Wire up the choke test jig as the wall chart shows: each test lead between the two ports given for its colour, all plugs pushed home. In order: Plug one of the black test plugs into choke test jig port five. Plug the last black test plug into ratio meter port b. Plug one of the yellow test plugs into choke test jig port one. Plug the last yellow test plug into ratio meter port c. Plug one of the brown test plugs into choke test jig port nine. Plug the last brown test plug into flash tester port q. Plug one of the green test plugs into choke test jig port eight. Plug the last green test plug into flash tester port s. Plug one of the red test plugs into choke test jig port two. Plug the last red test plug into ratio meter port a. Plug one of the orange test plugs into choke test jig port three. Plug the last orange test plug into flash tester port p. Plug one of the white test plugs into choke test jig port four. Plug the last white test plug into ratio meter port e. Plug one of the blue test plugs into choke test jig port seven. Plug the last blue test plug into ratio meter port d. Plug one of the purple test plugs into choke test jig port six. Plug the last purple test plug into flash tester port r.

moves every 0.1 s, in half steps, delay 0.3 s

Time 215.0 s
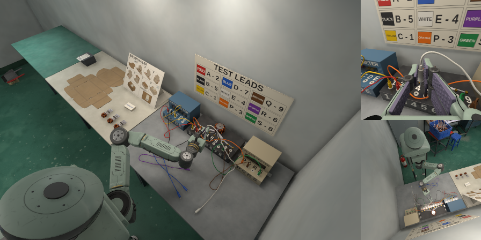C550 R527731425548515587588499452010e412711399

R499560498e507532506
R499530498e505516502
Re504504500
R500502500
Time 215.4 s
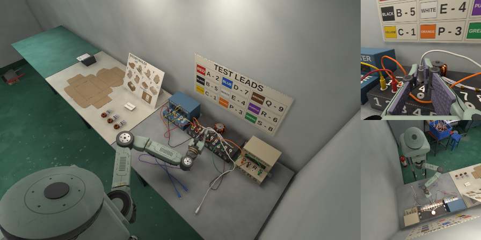C550 R527749432549500587587500451010e414724402

R500502500
hold
hold
R500502500
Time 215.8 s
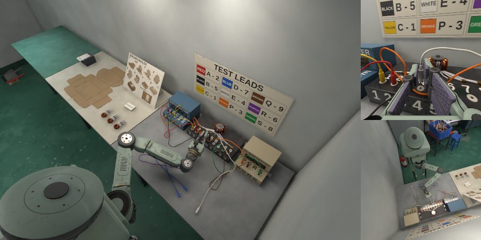C550 R527752432549501587587500451010e414726402

R500506500
R501510502
R501510502
R500512500
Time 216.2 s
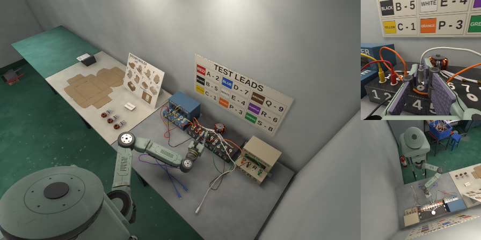C550 R527753432549501587587500451010e414726402

R500512500
R500512500
R500514500
R501518502
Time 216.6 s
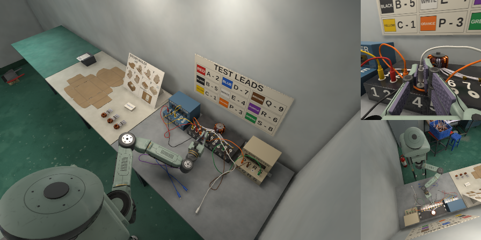C550 R527755432549501587587500451010e415727402

R501518502
R501518502
R501522502498500501500
R501524502
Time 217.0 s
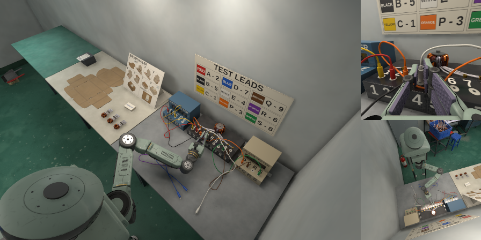C550 R527757432549500587587500451010e415729403

R501524502
R501518502
hold
hold
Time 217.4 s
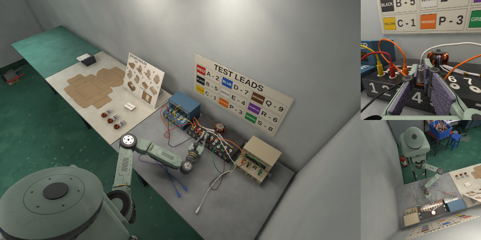C550 R527758432549499587587500451010e415730403

R501508502494500502510
R501500502494500502512
R502490499
hold
hold
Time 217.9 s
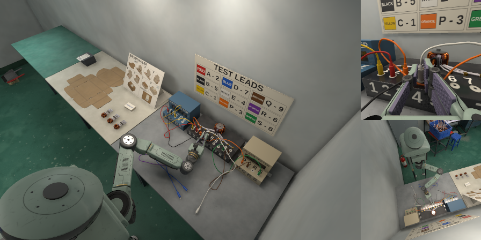C550 R527759432549500587587500451013e415731403

R499500498
R487494477
R473488453
R458476426497500503500
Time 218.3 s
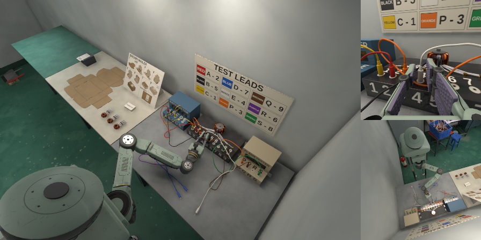C550 R527758432549501587587500451022e415730403

R448464407490500506514e480466493
R444450402475498514500
R447442403465498520500
R464448403456500524500
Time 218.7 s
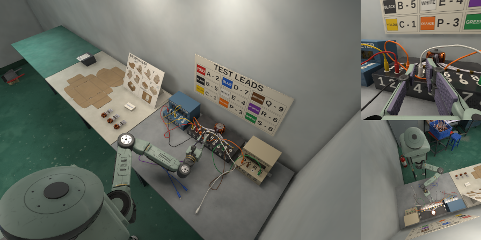C550 R522755422549502587587500451023e412728402

R480460396449502529500e530462495
R492486383444502533500e557442492
R498512376442502533500e567426484
R502524368440504534500e577448487
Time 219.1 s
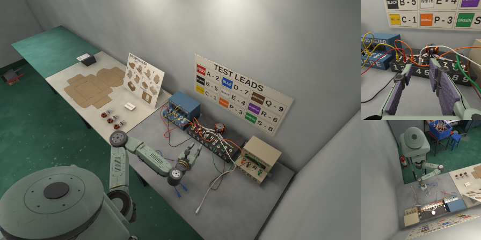C550 R512744401547529584587499451036e408719400

R503528366439504537500e588484495
R501528366439506537500e582482489
R502526368441506536500e574482486
R500524364445504535500e581498487
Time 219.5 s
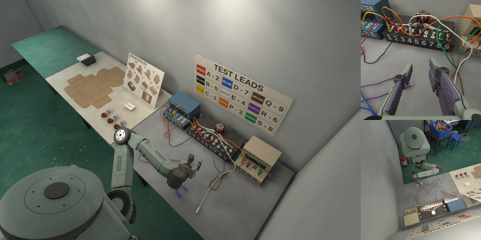C550 R511745376537569562586500449037e421707398

R501526371450504531500e586522490
R502534379456504526500e582530489
R502540396466502522500e571530489
R501544431478502515500
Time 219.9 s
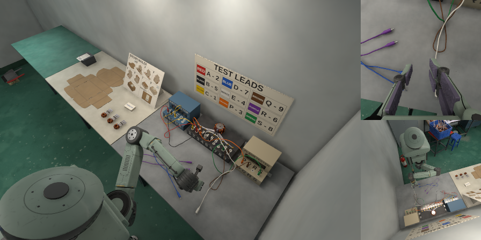C550 R511750347517595526584500446036e438705396

R501540470488500507500
R501524491
hold
R499502498
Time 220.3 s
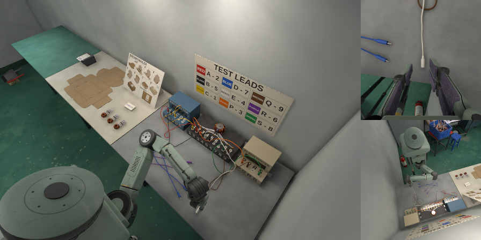C550 R511758327501600503583501444037e453710394

hold
R503504501500502500486
R510522509
R512544515498500501500
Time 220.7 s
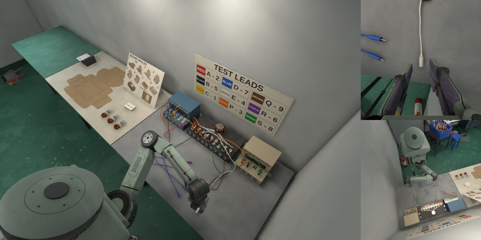C550 R511762325500600500583500445037e454713394

R509552512498500501500
R505548507e498518505
R503534501e499508503
R501520502500500500495
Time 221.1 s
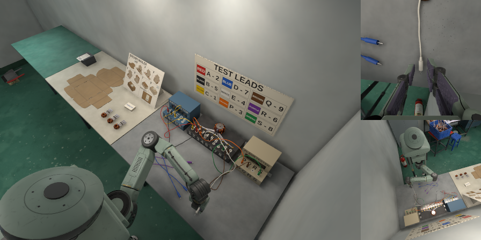C550 R512766327500600500583500444023e454716395

R500510500
R500502500
hold
R500500500499500498483
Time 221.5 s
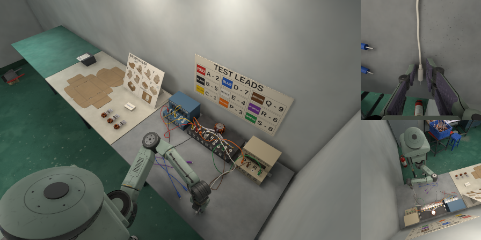C550 R513774328500600500583500444022e454720396

R500500500
hold
hold
hold
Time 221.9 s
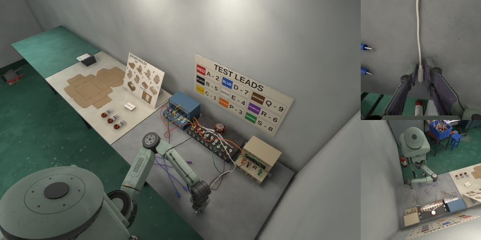C550 R513775328500600499583500444014e454720396

hold
hold
hold
R500474500
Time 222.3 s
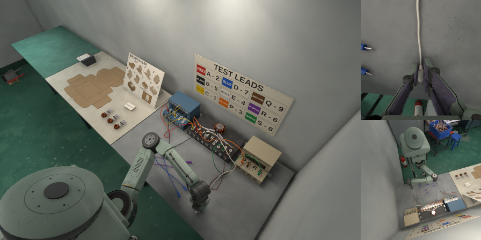C550 R513775328500600499583499444010e453720396

R499442503
R496410512e489460494
R491394527501500502500e476450494
R482402557
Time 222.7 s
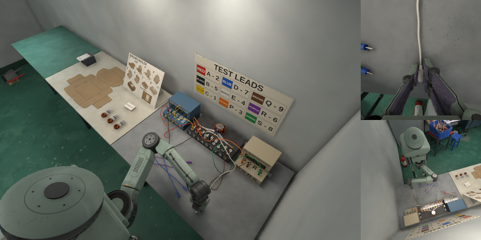C550 R513774328500600499583499444010e453719396

R472428588e420474514
R466454610500498500500e396476515
R463468618506496498500e396488513
R461476621522490489500e400494507
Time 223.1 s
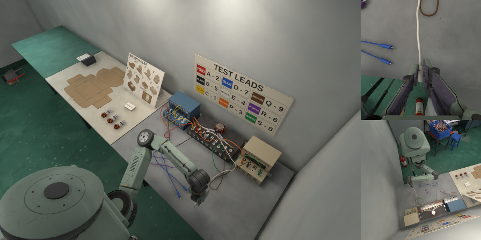C550 R511752334501600500583499444010e447711396

R462476627539482480500e396486498
R464474626554476472500e396476487
R464472626564472471500e402474481
R466474621568472471500e413474476
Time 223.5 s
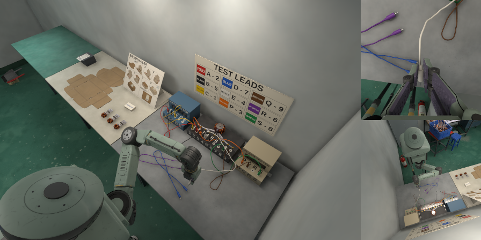C550 R504745355503600502584499445010e425708399

R466474616573474471500e424472472
R465472619578478474500e437486476
R466470615577484478500e441500482
R463470620577490478500e433504477
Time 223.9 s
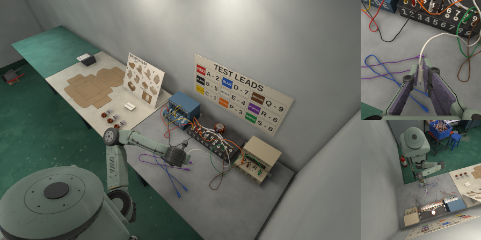C550 R496739385518586548593500464010e405704395

R463468620574500480500e421516473
R467468618565512481500e405544471
R470472619557520482500e395558464
R483478621538528487500
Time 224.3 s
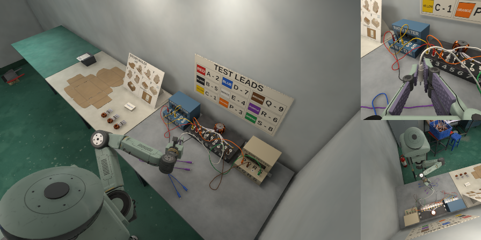C550 R489733408521550584597500476010e391702390

R502484620519536495500
R521494623507540497500
R533510616502542499500
R536542596500538500500
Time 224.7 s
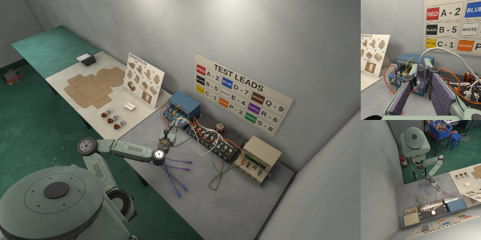C550 R482727434532506595595500468010e371712383

R531576574500534500500
R519602542500524500500
R508608514500514500500
R506588498
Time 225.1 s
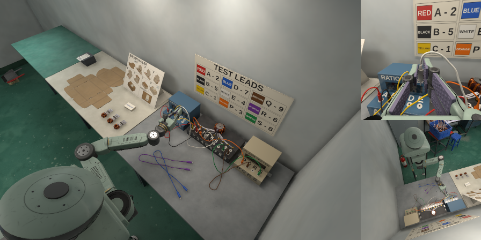C550 R488729462559501581581500441010e366722382

R503558497
R501530497
hold
hold
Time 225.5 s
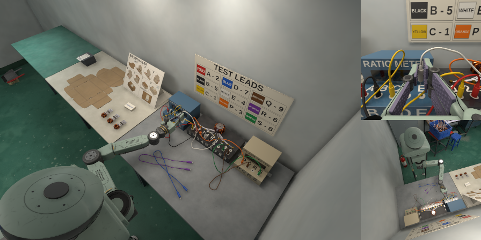C550 R490749467568500573573501432010e366743384

hold
R502504499
R502508499
R502512499
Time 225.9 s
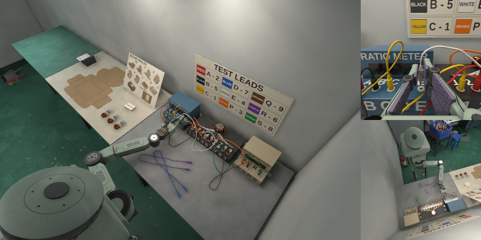C550 R490752467568501573573501432010e366746383

R502512499
R500512500
R500512500
R500512500
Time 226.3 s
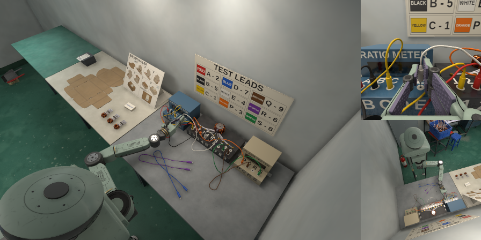C550 R490753467568501573573500432010e367748383

R500514500
R500516500
R500518500
R500518500
